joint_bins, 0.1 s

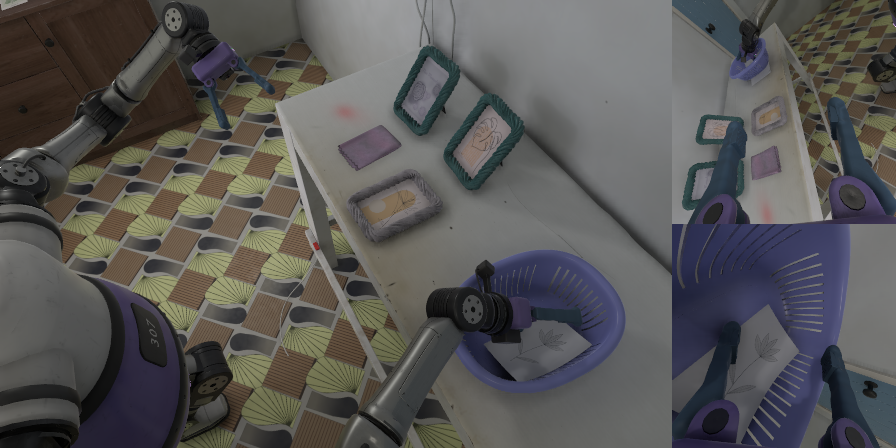R joints 73 22 -77 52 -153 52 -7, 803 -267 61, 78 -21 -58, 44 -47 76, 100. L joints 44 58 -13 98 116 -87 111, 487 307 259, 20 -84 -51, -93 -1 -36, 100. Torso joints 159. Camera 414 -456 865, 15 56 -81, 91 -41 -11

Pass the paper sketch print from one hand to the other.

128 130 127 129 125 129 129 255 128 128 128 128 128 128 128 255 128
